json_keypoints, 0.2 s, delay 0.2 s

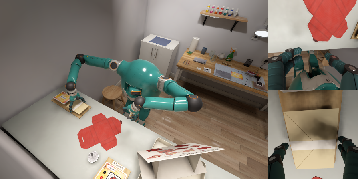R 431 -404 40, 1 1 -100, -100 1 -1, 126, tips 0 -73 145, 12 72 147, -12 72 147. L 351 89 171, -7 -35 -93, 7 -94 34, 59, tips 0 38 145, 12 -38 147, -12 -37 147. Base. Camera 857 366 981, -66 -32 -68, -50 86 7
{"right": {"points": [429.4, -404.8, 159.8, 504.1, -404.4, 40.9, 358.0, -403.3, 38.8], "thumb": [0.0, -73.1, 145.3], "index": [11.5, 71.8, 146.9], "middle": [-11.5, 72.1, 146.5]}, "left": {"points": [360.2, 130.7, 283.6, 353.9, 52.1, 185.0, 348.5, 125.7, 158.0], "thumb": [0.0, 38.3, 145.3], "index": [11.5, -37.5, 146.6], "middle": [-11.5, -37.1, 146.6]}, "base": [0.0, 0.0, 0.000]}

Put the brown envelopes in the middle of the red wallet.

{"right": {"points": [429.3, -404.8, 159.8, 492.8, -404.3, 40.8, 369.3, -403.4, 38.9], "thumb": [0.0, -60.0, 145.3], "index": [11.5, 60.8, 146.9], "middle": [-11.5, 60.1, 146.7]}, "left": {"points": [360.0, 130.8, 283.8, 353.8, 52.0, 185.3, 348.4, 126.0, 158.1], "thumb": [0.0, 38.6, 145.3], "index": [11.5, -37.6, 146.6], "middle": [-11.5, -37.4, 146.6]}}
